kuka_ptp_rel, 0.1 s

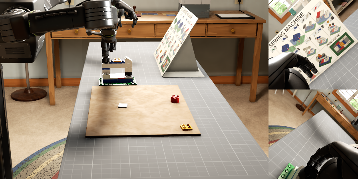R joints 102 23 -105 115 97 -39 -1, 380 77 110, 0 0 -100, 0 100 0, 24, tips 13 19 104, 20 56 105, 6 56 105, -9 36 47, -18 35 42. L joints 121 81 -108 119 77 -69 41, 482 340 203, 0 0 -100, -100 1 0, 44, tips 13 -11 104, 20 -67 105, 5 -67 105, -9 -34 55, -18 -32 50. Torso joints 640. Base. Camera 392 -1668 565, 6 94 -32, 100 -6 0

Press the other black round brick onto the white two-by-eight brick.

R: PTP_REL {A1 -0.24, A2 -0.23, A3 -0.13, A4 -0.21, A5 -0.28, A6 0.15, A7 0.08}
R: GRIP(9.4)
L: PTP_REL {A1 -0.02, A2 -0.03, A3 -0.01, A4 -0.06, A5 0.01, A6 0.03, A7 -0.02}
L: GRIP(43.8)
